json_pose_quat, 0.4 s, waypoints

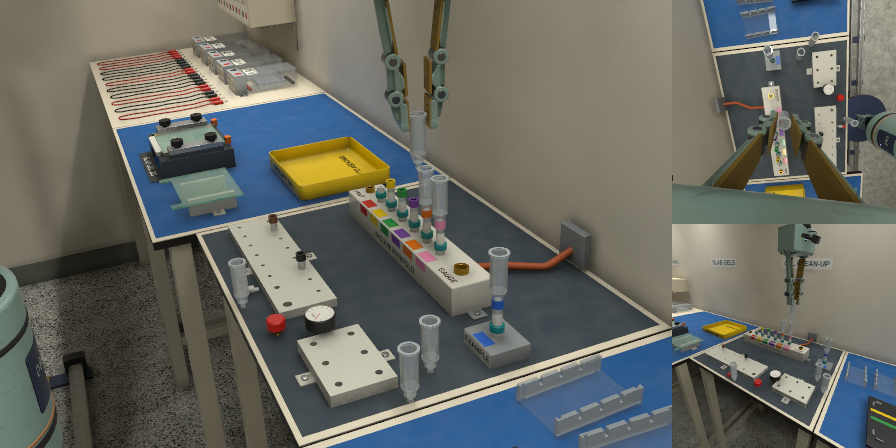R 731 -330 296, 1 -1 -100, -97 24 -1, 25. Base. Camera 307 -1204 600, 29 85 -44, 93 -35 -7
{"arm": {"position": [0.731, -0.330, 0.296], "rotation": [0.001, -0.617, 0.787, -0.008], "gripper": 0.025}, "base": [0.000, 0.000, 0.000]}

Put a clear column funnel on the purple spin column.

{"arm": {"position": [0.768, -0.237, 0.280], "rotation": [0.000, -0.681, 0.732, 0.001], "gripper": 0.021}}
